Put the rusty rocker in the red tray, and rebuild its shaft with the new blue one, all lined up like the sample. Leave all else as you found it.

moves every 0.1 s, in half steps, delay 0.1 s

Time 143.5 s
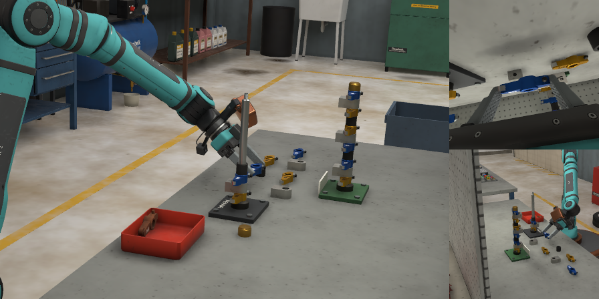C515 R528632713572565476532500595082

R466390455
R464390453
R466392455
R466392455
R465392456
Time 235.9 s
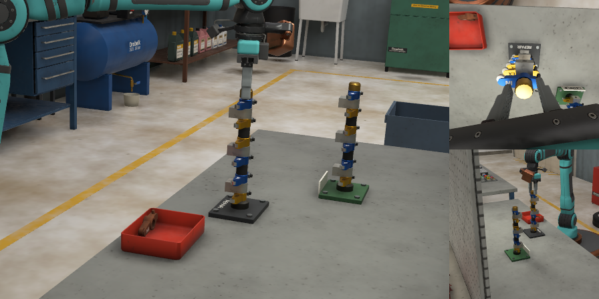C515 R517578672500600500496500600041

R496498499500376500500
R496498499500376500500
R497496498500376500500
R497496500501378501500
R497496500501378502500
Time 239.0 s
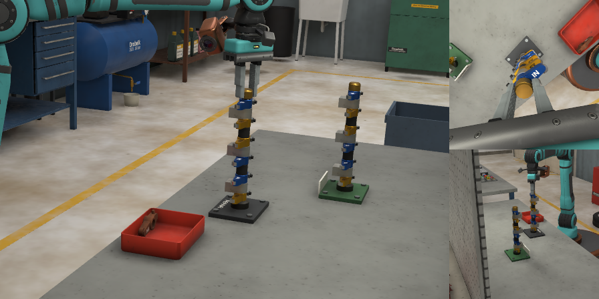C515 R517578672500600500417500444028

R497496501500624500500
R496496499500624500500
R496496500500624500500
R496496501500622500500
R497496499500622500500
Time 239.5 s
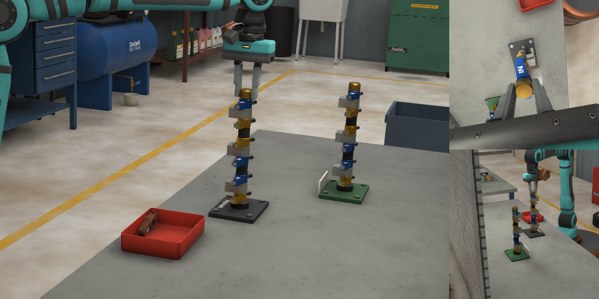C515 R517578672500600500409500541028

R497496500500624500500
R497496500501624499500
R497496501501624498500
R496496501500624500500
R496496499500624500500
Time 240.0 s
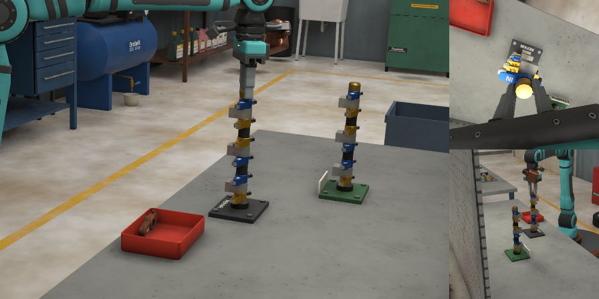C515 R517578672500600500486500599028

R496496500500624500500
R496496501500624500500
R497496499500624500500
R497496500500624500500
R497496500500624500500
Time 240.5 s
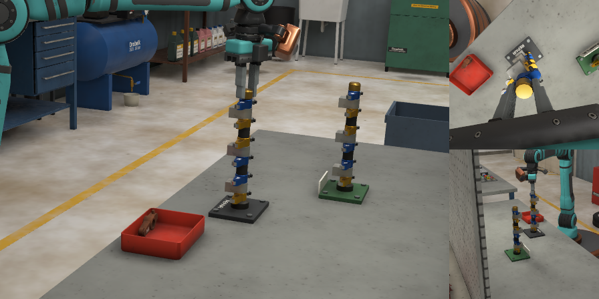C515 R517578672500600500577500564028

R497496501500622500500
R496496501500622500500
R496496500500624500500
R496496500500624500500
R496494501500618500500
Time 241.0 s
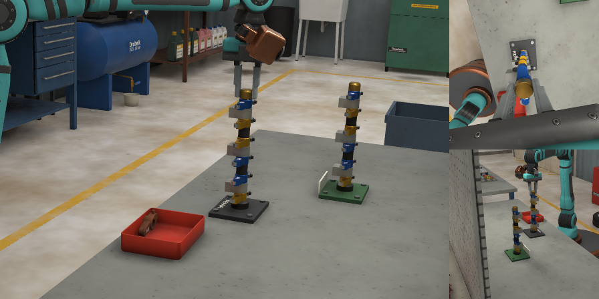C515 R517578672500600500595500470028

R497494499500590500500
R497494500500558500500
R497494500500528500500
hold
hold
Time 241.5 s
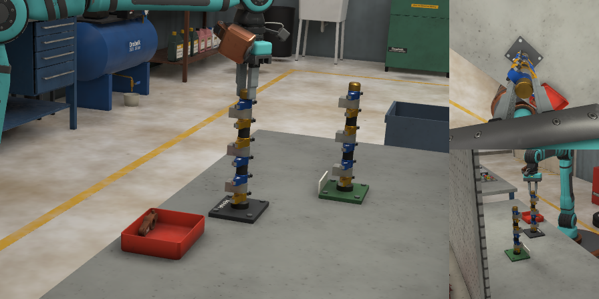C515 R517578672500600500557500418028

hold
R497496501500500500513
R497498501500492500500
R497498501500454500500
R498498499500412500500
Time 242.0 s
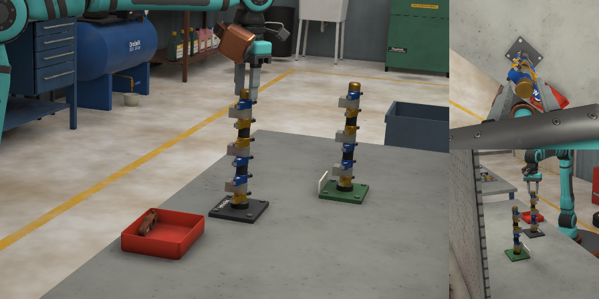C515 R517578672500600500560500420041

R497498497500386500500
R497498500500378500500
R496498500500376500500
R498496501499376498500
R498496498500376498500
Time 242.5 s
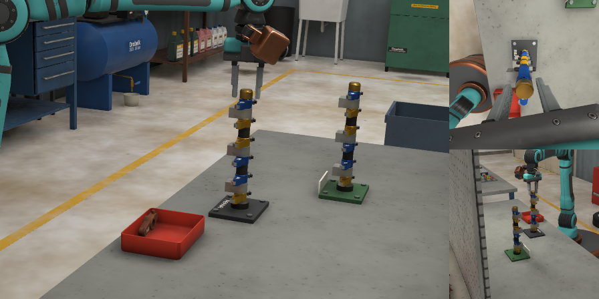C515 R517578672499600500600501500041

R496496500500378498500
R496498499500378500500
R496498500500376500500
R497498500500376500500
R497496500500376500500
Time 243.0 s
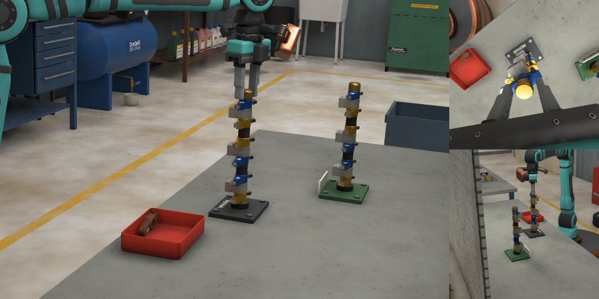C515 R517578672500600500553500585041

R497496499502376499500
R498498499502376499500
R498498498500376500500
R498498500500378500500
R497496501500378500500
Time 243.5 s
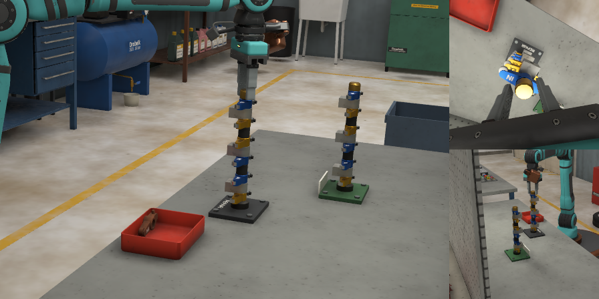C515 R517578672500600500457500590041

R496496500500376500500
R496496499500376500500
R497498500500376500500
R497498499500376500500
R498498500500376500500
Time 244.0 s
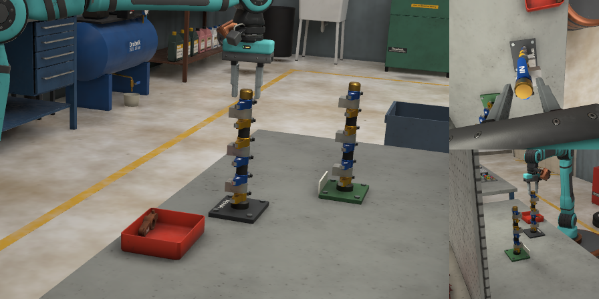C515 R517578672501600500401501511041

R498496500500378502500
R498496500498378502500
R498498499498376499500
R496498499500376500500
R496498499500376500500
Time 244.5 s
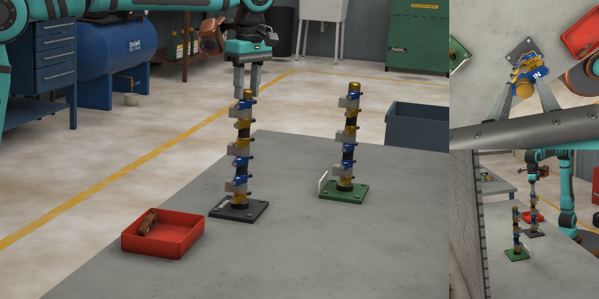C515 R517578672500600500437500422041

R497496499500382500500
R497496499500410500500
R496496501498444500500
R498498500498474500500
hold
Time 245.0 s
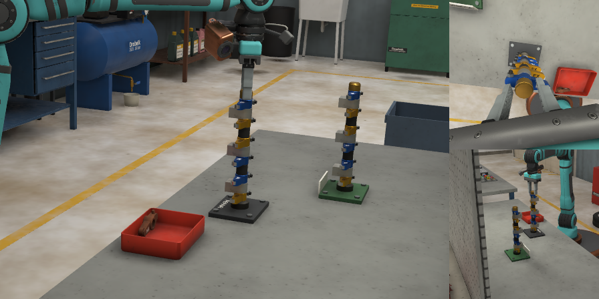C515 R517578672500600500506500400041

hold
R496496500500500498460
hold
hold
hold
R496498500500508500500
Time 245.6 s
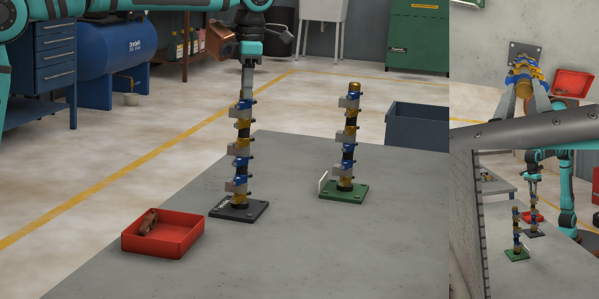C515 R517578672500600500508500400028

R496498500500546500500
R496498500500590500500
R496496500500618500500
R496496501500626500500
R496496500500626500500
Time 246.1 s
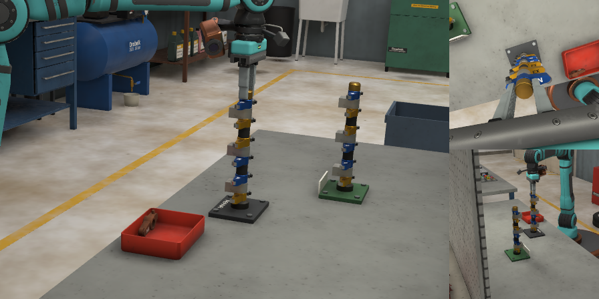C515 R517578672500600500453500412028

R496496501502626499500
R497496500501628499500
R497496501500628500500
R497496501500628500500
R496496501500626498500
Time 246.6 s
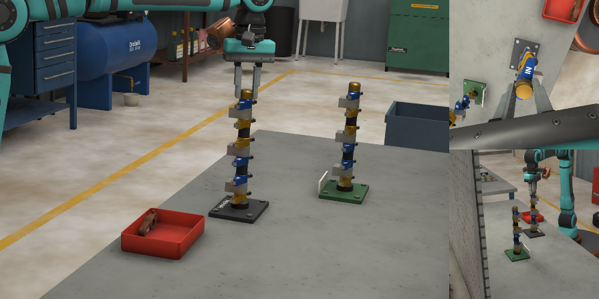C515 R517578672500600500400500496028

R496496500500626498500
R496496501500626500500
R498496501500626500500
R497496500500628500500
R497496500500628500500
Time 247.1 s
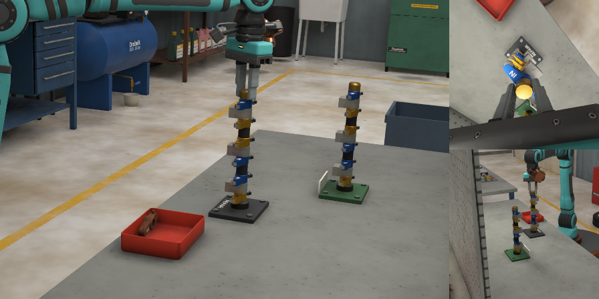C515 R517578672500600500445500583028

R497496501500626500500
R498496501501626498500
R498496500500626498500
R498496500500628500500
R497496499500624500500
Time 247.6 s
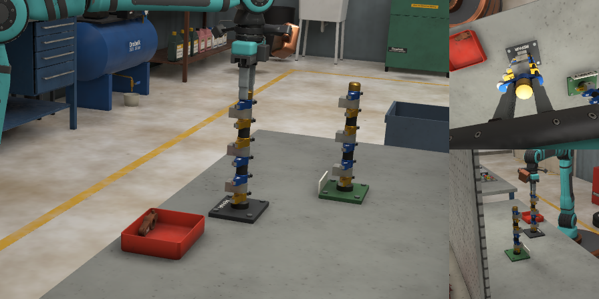C515 R517578672500600500544500590028

R497496499500604500500
R497496500500582500500
R497496500500562500500
R497494501500550500500
R498496499500542500500
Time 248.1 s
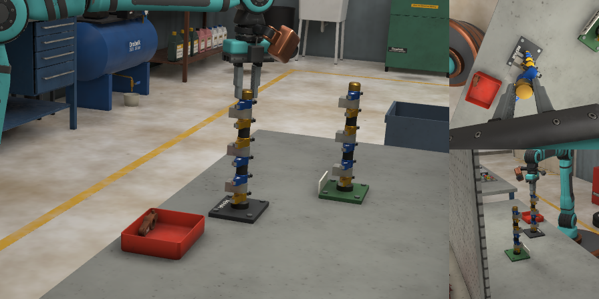C515 R517578672500600500592500539029

R498496499500536500500
R498496499500524500500
hold
hold
hold
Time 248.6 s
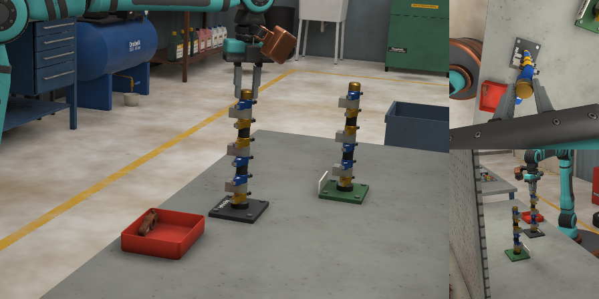C515 R517578672500600500598500520029

R496496499500500500540
R496496499500500500540
R496496499500500500540
hold
hold
hold
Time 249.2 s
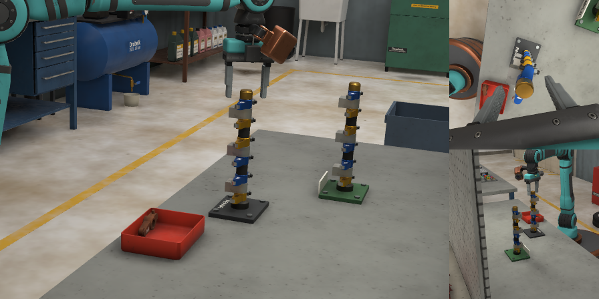C515 R517578672500600500598500520070

R498488500
R498470500
R498444500
R496420499
R496416499
R496428499
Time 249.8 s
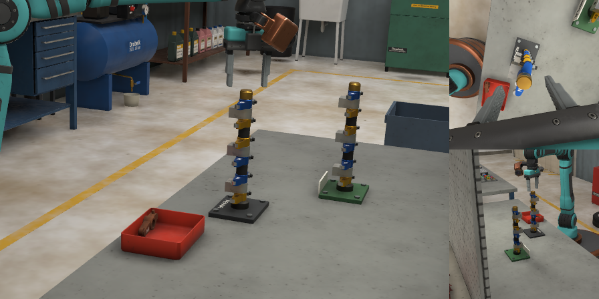C515 R517570672500600500598500520070

R498452500
R498474500
hold
hold
hold
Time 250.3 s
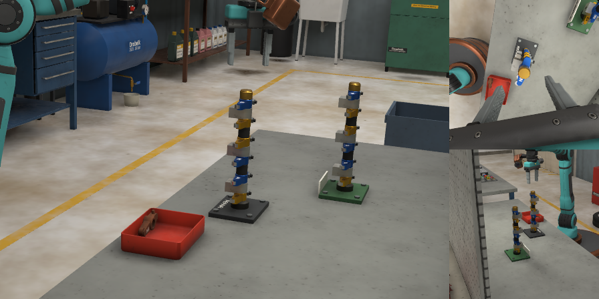C515 R517559672500600500598500520070

hold
hold
hold
hold
hold
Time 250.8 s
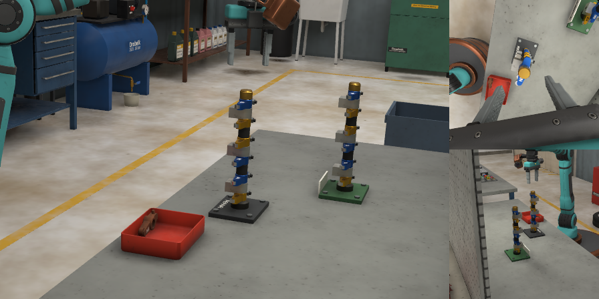C515 R517559672500600500598500520070

hold
hold
hold
hold
hold
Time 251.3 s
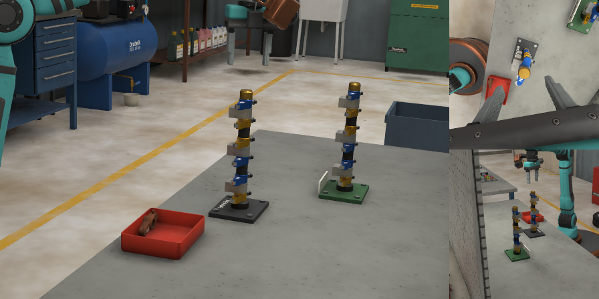C515 R517559672500600500598500520070

done
